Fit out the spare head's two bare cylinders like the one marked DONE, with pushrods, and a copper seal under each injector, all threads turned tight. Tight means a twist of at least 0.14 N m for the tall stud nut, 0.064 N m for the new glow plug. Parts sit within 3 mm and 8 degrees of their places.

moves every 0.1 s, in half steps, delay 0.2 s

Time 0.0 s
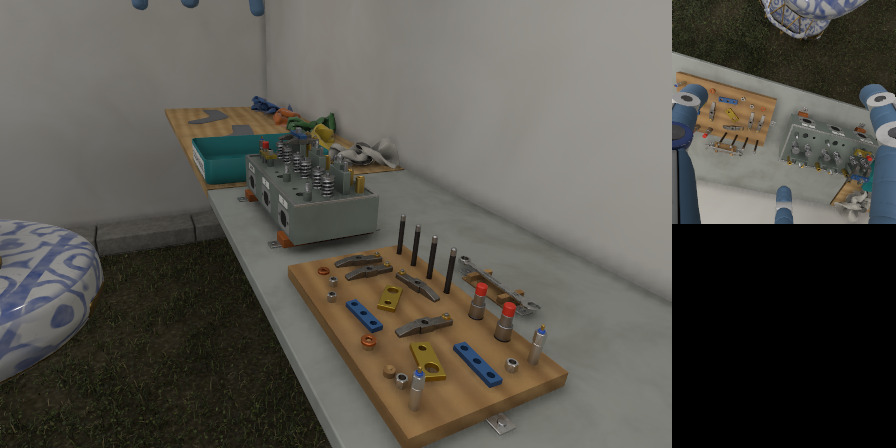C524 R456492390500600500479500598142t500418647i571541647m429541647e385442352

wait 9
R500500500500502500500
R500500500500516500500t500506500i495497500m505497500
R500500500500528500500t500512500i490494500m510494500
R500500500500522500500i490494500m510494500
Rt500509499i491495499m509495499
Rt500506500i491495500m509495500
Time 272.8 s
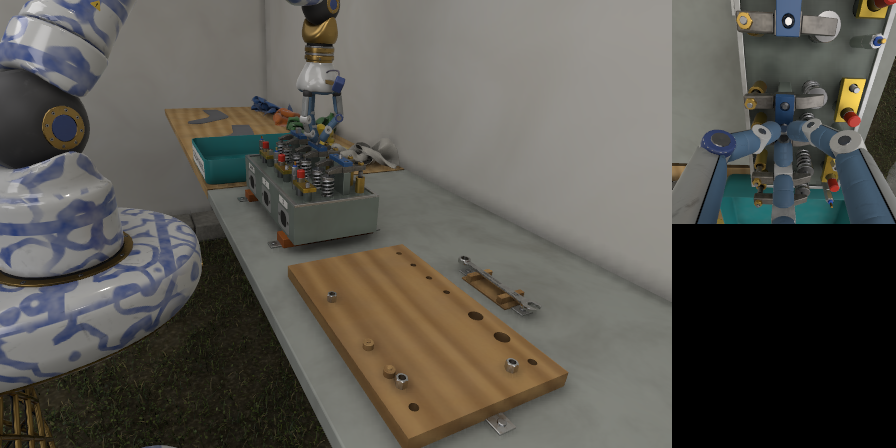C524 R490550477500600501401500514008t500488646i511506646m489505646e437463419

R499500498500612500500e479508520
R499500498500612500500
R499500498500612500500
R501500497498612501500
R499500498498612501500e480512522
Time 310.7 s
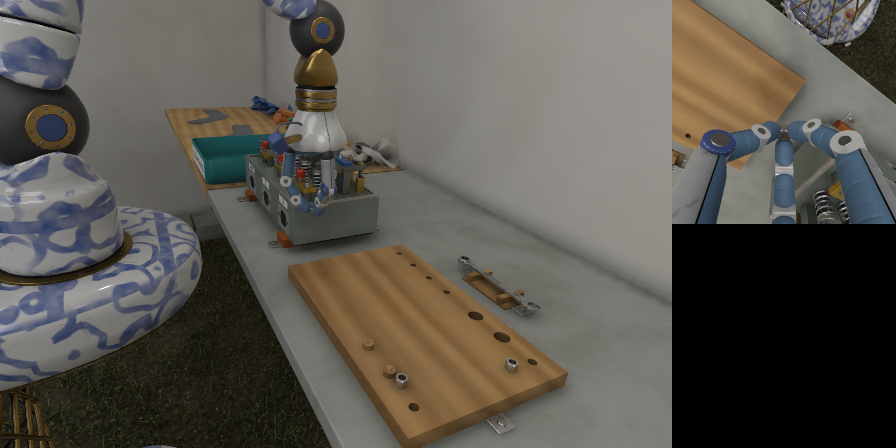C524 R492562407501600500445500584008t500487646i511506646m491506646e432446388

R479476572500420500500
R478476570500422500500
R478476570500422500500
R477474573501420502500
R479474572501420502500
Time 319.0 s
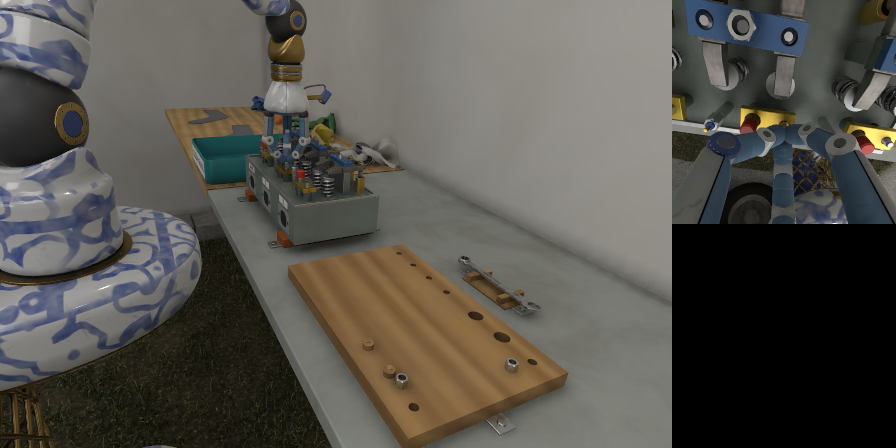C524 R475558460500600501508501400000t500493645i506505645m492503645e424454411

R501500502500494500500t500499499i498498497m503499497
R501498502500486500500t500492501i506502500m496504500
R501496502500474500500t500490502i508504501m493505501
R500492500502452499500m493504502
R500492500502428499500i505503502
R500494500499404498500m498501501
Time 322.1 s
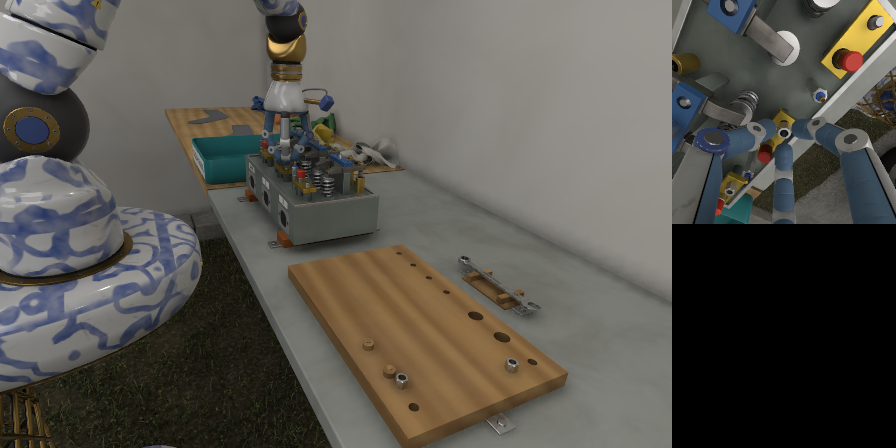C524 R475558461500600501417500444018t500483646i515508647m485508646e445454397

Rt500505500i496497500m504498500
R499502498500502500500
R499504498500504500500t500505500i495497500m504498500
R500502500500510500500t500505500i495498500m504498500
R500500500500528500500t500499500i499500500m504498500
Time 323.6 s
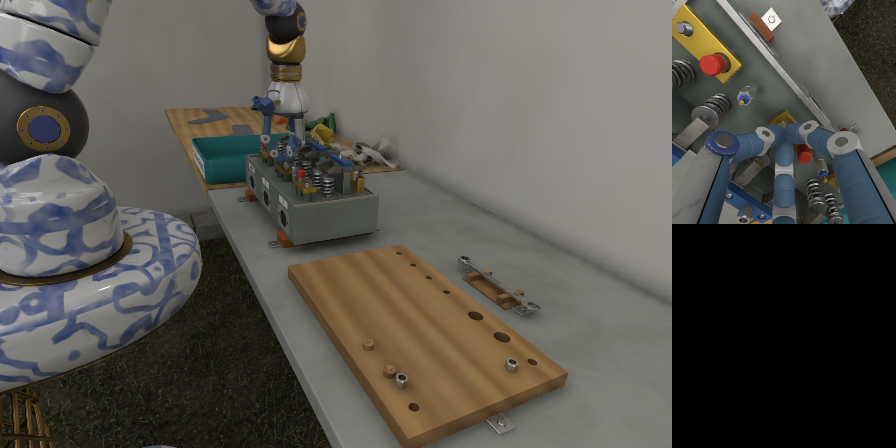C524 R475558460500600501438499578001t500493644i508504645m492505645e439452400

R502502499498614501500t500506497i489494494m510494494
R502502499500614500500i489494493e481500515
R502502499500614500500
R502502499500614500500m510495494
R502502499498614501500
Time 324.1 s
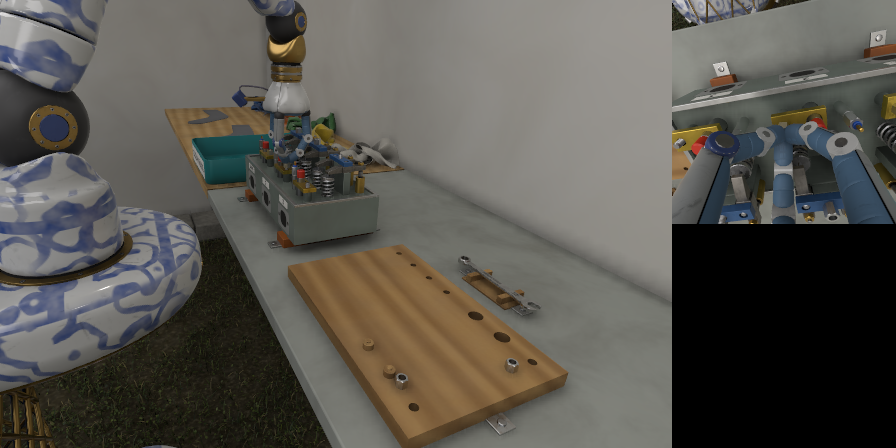C524 R475558461500600501536499593000t500493644i507505645m492504645e435452403

R500502500500612500500
R499502498500614500500
R499502498501614502500
R500502500501614502500
R500502500500614500500
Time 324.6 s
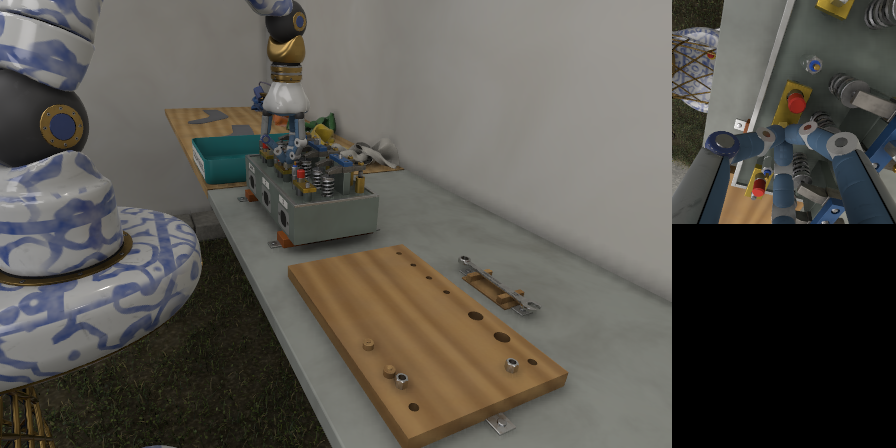C524 R475558460500600501599500516000t500493644i507505645m493504645e431453406

R500502500498614501500
R500502500498614501500e478506518
R500502500500612500500
R500502500500612500500
R501502502500606500500
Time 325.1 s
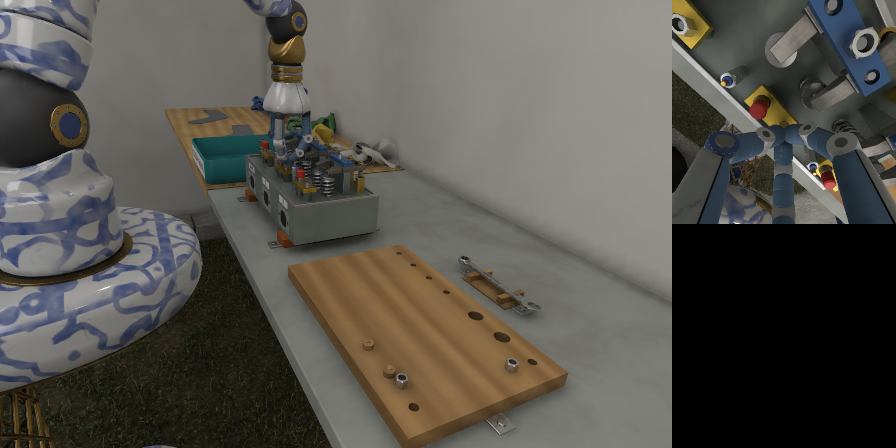C524 R475558460500600501564501423000t500493644i507504645m492504645e427453410

R501502502500568500500
R501502502500526500500
hold
hold
R500500500500500500500
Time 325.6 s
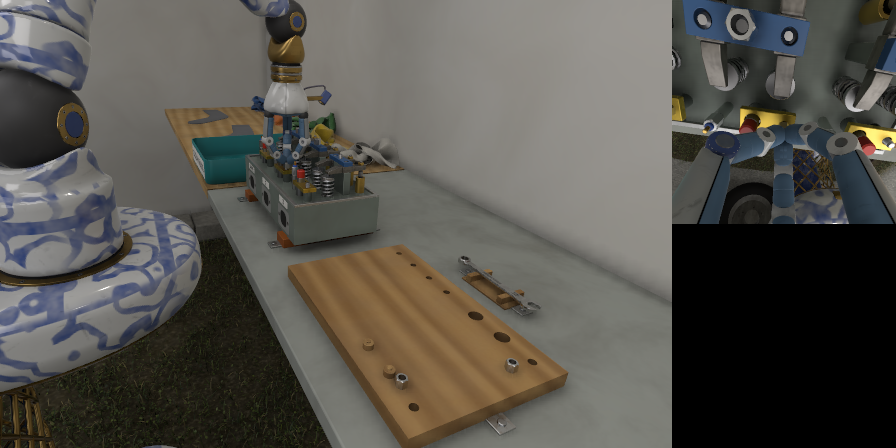C524 R475558460500600501508501400000t500493644i507505645m492504645e423454412

hold
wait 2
R501500502500498500500
R501498502500494500500t500503498i493495495m507497495
R501496502500486500500t500496500i500499499m500501499
R501494502500476500500t500491502i507503501m494504501
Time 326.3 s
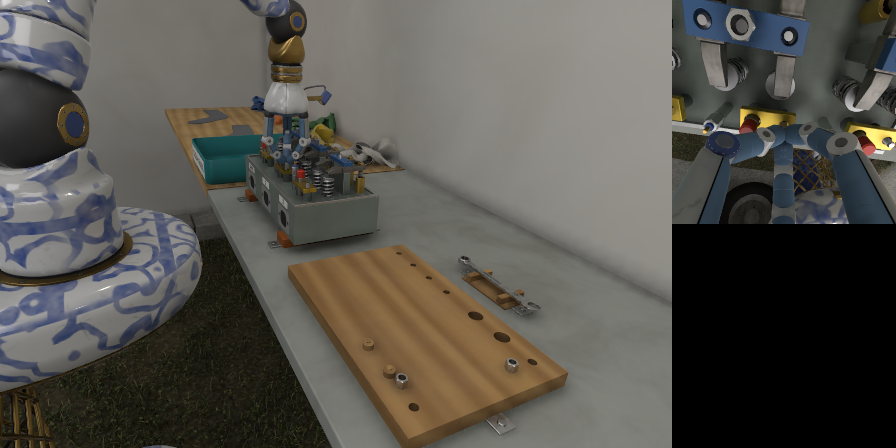C524 R475558460500600501509501400000t500493644i507505645m492504645e423454412

R500492500502454499500t500490503i508504502m493504502
R500492500502428499500
R502494499500404500500t500497501
R500498500499388498500
R500500500499382498500
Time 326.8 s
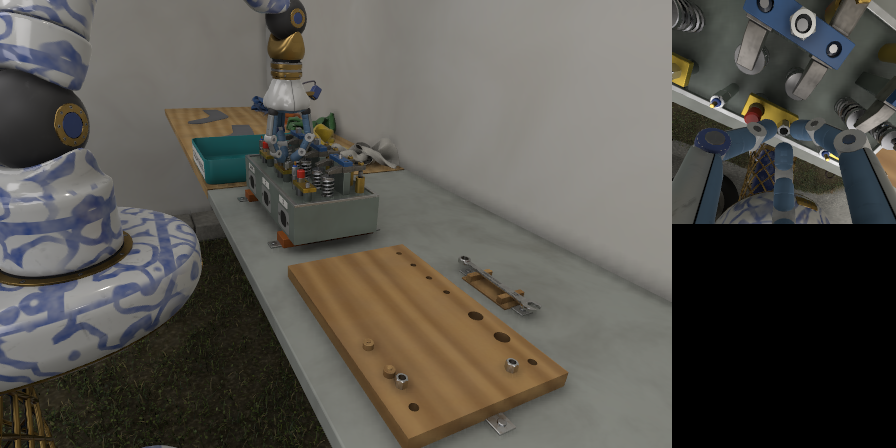C524 R475557460500600501549501413016t500483647i514508646m486508646e425453410

R499500498502380499500
R500500500500380500500
R500500500500380500500
R500500500500380500500
R500500500500380500500
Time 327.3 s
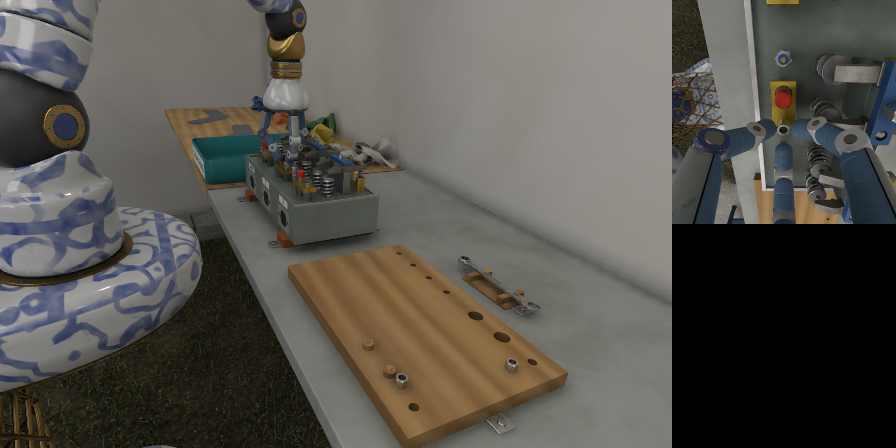C524 R475557460500600501600500502018t500483647i514508646m485508646e429452406

R500500500500380500500
R500500500500380500500
R500500500502380499500
R499498498502380499500
R499498498500380500500
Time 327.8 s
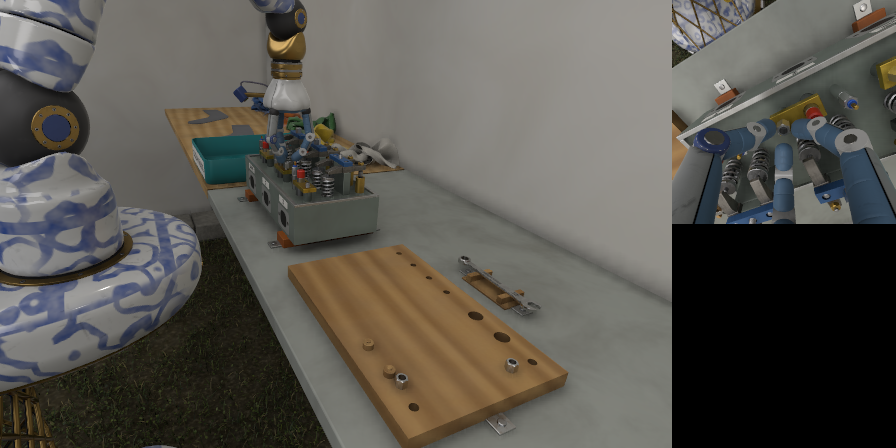C524 R475557460500600501543499590018t500483647i514508646m485508646e434452403

R500500500500380500500e511502494
R500502500499380498500
R500500500501380497500
R500500500500378500500
R500500500500378500500
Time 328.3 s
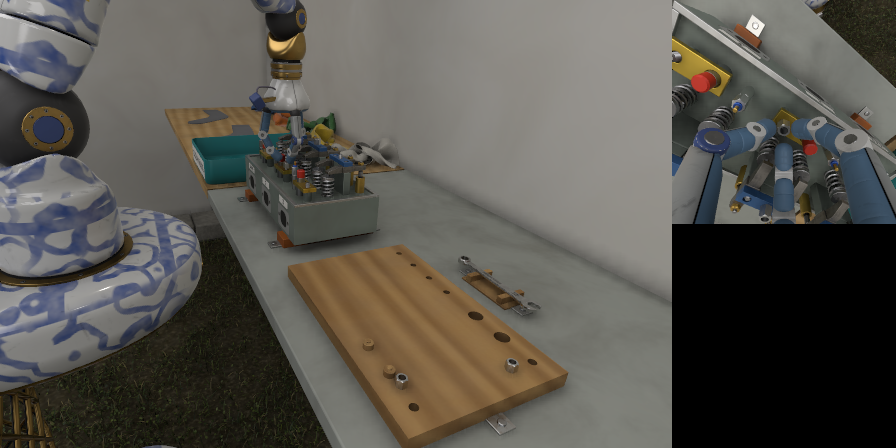C524 R475557460500600501440499580018t500483647i514508646m485508646e438452401

R500500500500380500500
R500500500502380499500
R500504500502380499500
R500508500500388500500
R500506500500428500500
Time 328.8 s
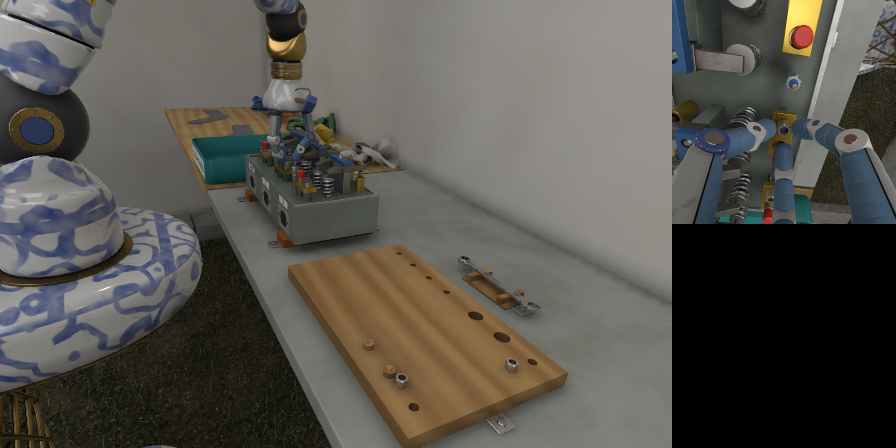C524 R475557461500600501402500482018t500483647i514508646m485508646e442453398

hold
hold
R499500498500500500500
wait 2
R500502500500502500500t500503500i498499500m502499500
R500504500t500505500i496498500m504498500
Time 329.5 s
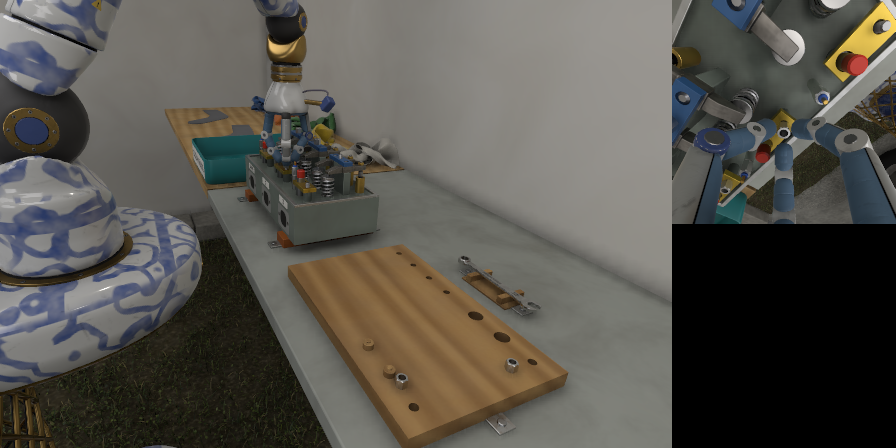C524 R475558460500600501418500442018t500483647i514508646m485508646e445454396

R500504500500504500500t500505500
R500500500500510500500t500505500i496497500m504498500
R500500500500528500500t500501500i496497500m504498500
R500500500500552500500i500500499m504498500
R500500500500580500500t500504498i495498497m504497498
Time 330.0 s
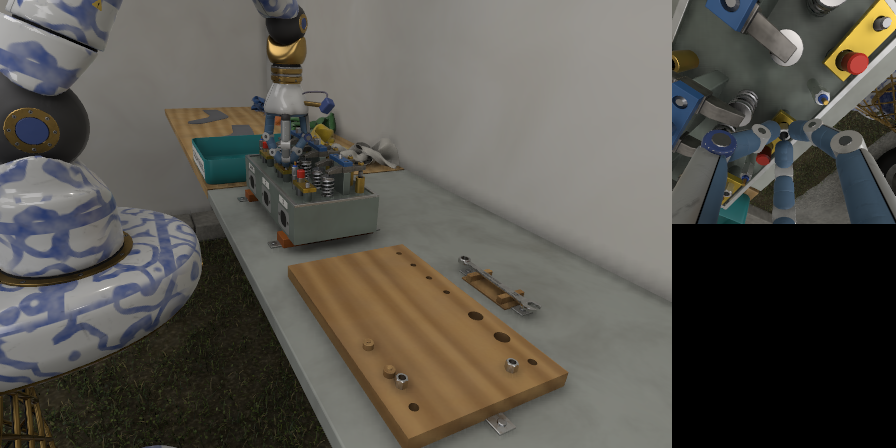C524 R475559460500600501416500446010t500487647i511507647m489507647e445454397

R502500499500602500500t500509496i490496494m507495495
R500500500498612501500t500507496i492496496m506495495
R500500500498614501500t500506497i494497497
R500504500500614500500i495497498
R502502499500614500500t500503499i494497497m506497497e478498514
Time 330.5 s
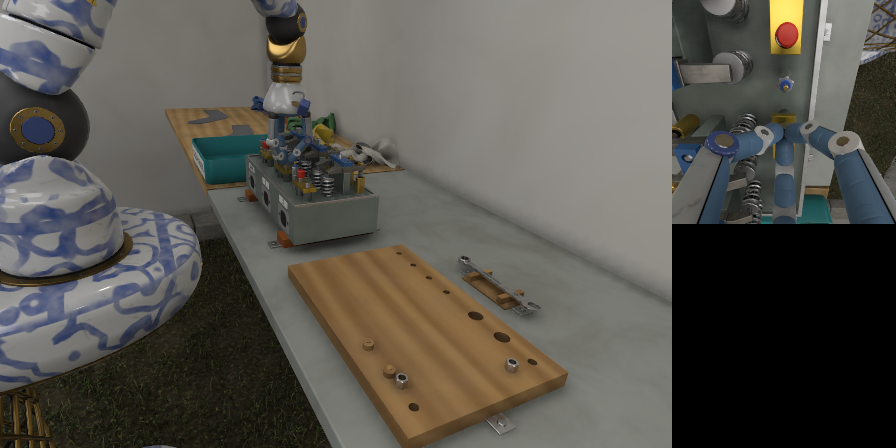C524 R475558460500600501401500517001t500492645i508505645m492505645e442453399

R502502499500614500500t500504498i493496496m507496496
R502502499498614501500t500505498i492495496m508495496
R502502499501614502500i491495495m509495495
R502502499501612502500t500506497i490494494m510494494
R502502499500614500500t500507496i489494493m511494493
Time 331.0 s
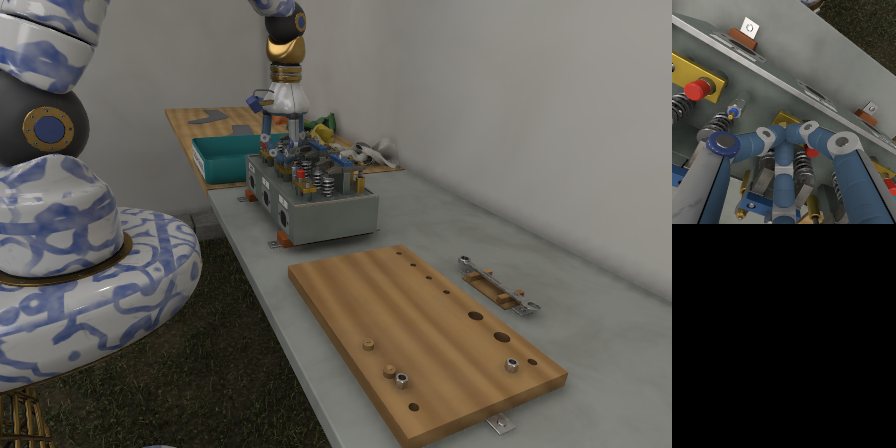C524 R475558460500600501465499594001t500493644i508505645m492505645e437453402

R500502500498614501500
R500502500498614501500
R502502499500614500500
R500502500500614500500
R500502500501614502500
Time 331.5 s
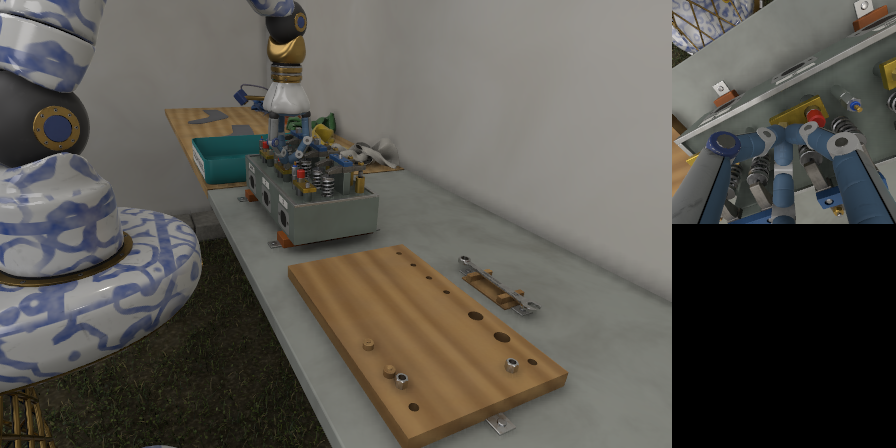C524 R475558460500600501562500578000t500493644i507505645m492504645e433453405

R500502500501614502500
R500502500500612500500e478502518
R500502500498614501500
R500502500498614501500
R500502500500614500500
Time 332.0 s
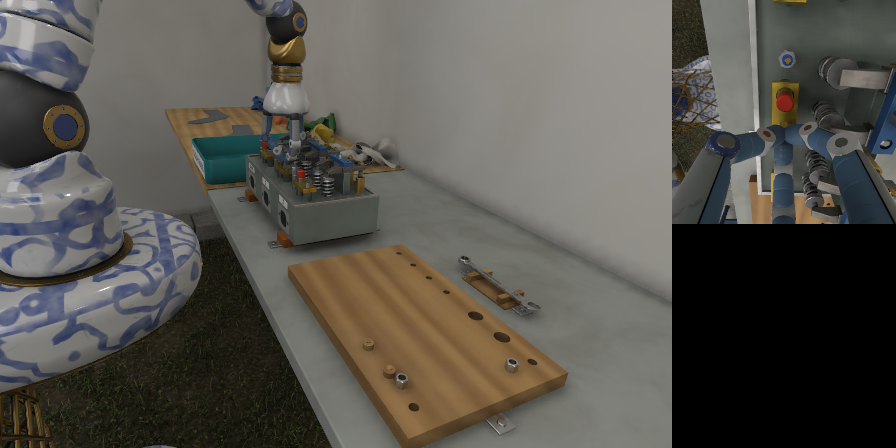C524 R475559460500600501599500486000t500493644i507505645m493504645e429453408

R500502500500614500500
R500502500500614500500
R500502500500606500500
R501502502500568500500
hold
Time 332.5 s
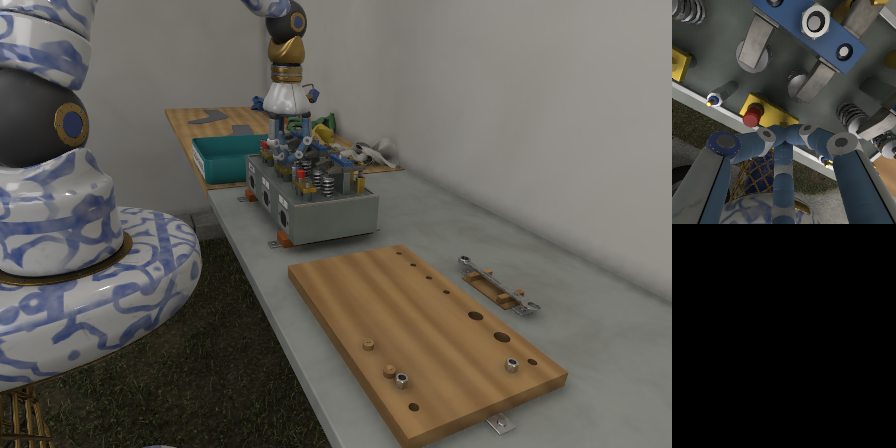C524 R475559460500600501538501407000t500493644i507505645m492504645e424454412

hold
hold
R500500500500500500500
hold
hold
hold
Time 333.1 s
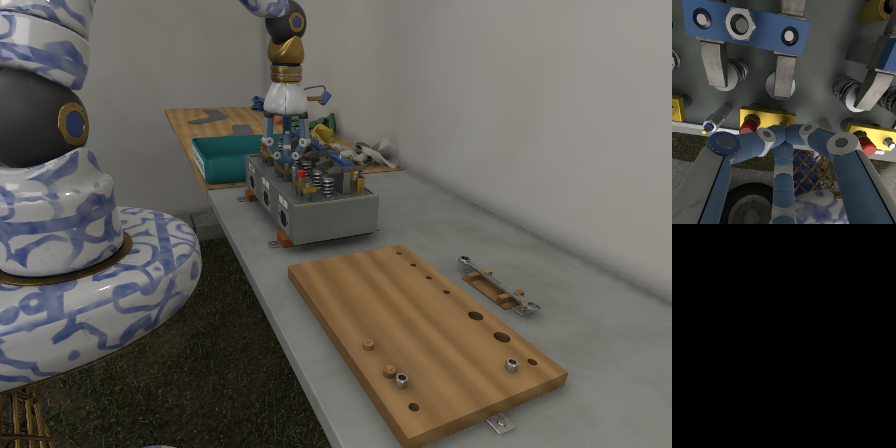C524 R475559460500600501508501400000t500493644i507505645m493504645e423455413

R501500502500498500500t500506497i491494494m509495494
R501500502500494500500t500500499i496497497m504498497
R501498502500488500500t500493501i504501500m497502500
R500494500500476500500t500490502i508503502m493505502
R500492500500452500500i508504502m493505502
R500492500502428499500
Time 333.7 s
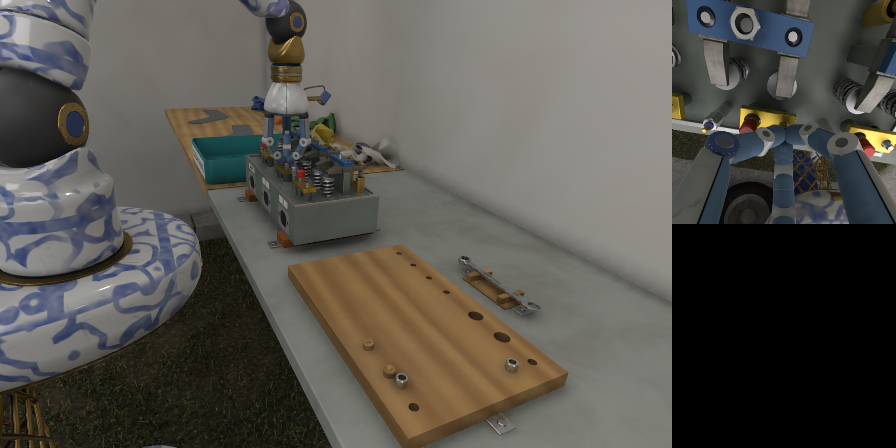C524 R475559460500600501512501401001t500492644i507505644m492504645e423455413

R500494500502406499500m498501501
R500498500500388500500
R500500500499380498500
R502500499500380500500
R499500498500380500500
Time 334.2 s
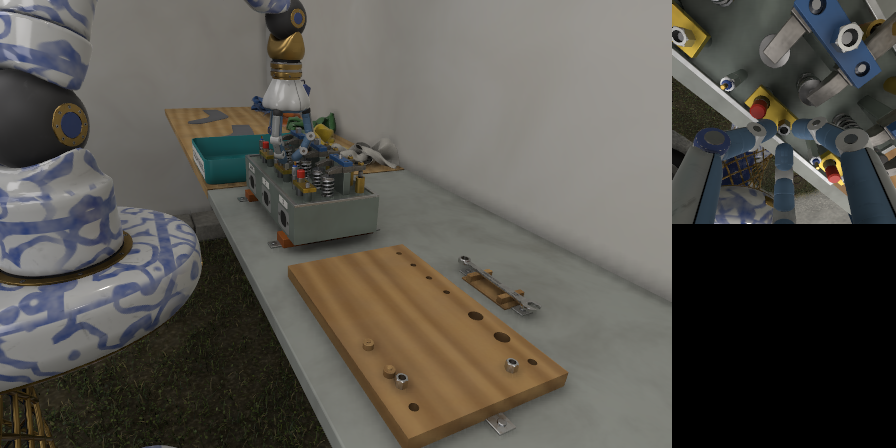C524 R475557460500600501574501432018t500483646i515509646m485509647e426453409

R500500500502380499500
R500500500502380499500
R499500498500380500500
R500500500500380500500
R500500500500380500500
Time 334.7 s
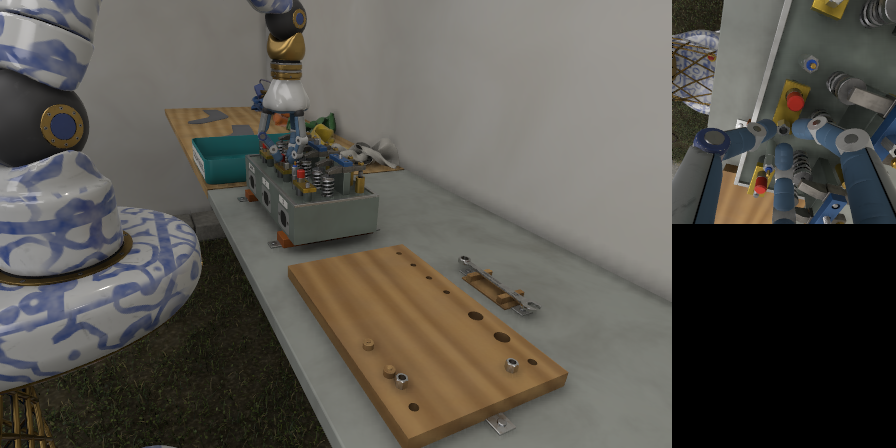C524 R475557460500600501594499535018t500483646i515509646m485508647e431452405

R500498500499380498500
R500498500500380500500
R500500500500380500500e510500493
R500500500502380499500
R498500501502380499500
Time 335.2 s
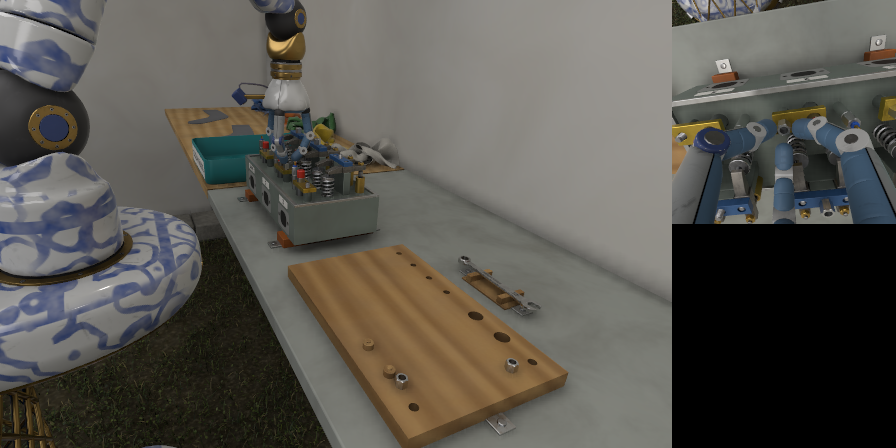C524 R475557460500600501511499599018t500483646i515509646m485508647e436452402

R502500499500380500500
R502500499500380500500
R500500500500380500500
R499500498501380497500
R500502500502380499500
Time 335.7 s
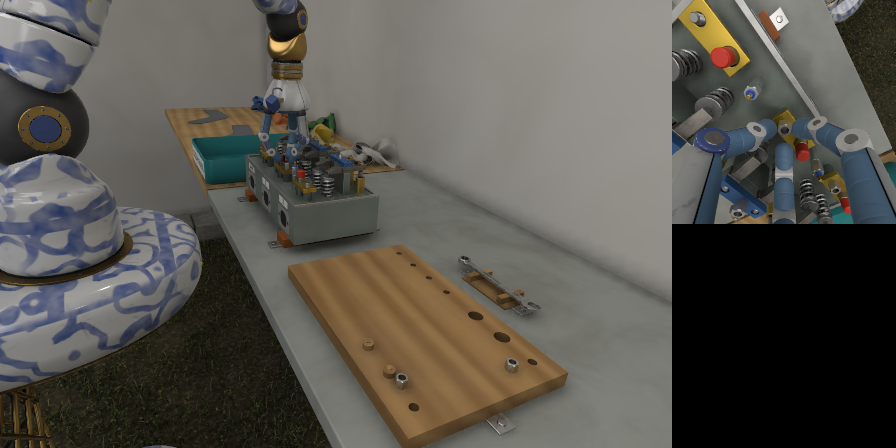C524 R475557460499600501417499556018t500483646i515509646m485508647e440452400

R500504500500380500500
R500508500500388500500
R500506500502428499500
R499502498502472499500
R497500499
